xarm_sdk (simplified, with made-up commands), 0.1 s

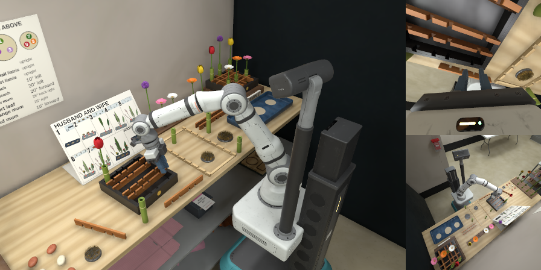R 423 335 104, -28 -15 -95, 48 -88 0, 25. Base. Camera -425 988 1034, 56 -59 -58, -74 -67 -2
arm.set_servo_cartesian([422.9, 334.7, 103.8, -179.9, 18.8, 28.8])
arm.set_gripper_position(191)
base.move(0.0, 0.0, 0.0)

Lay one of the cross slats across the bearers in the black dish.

arm.set_servo_cartesian([403.8, 327.9, 102.3, -180.3, 22.0, 46.7])
base.move(0.1, 0.0, 0.0)
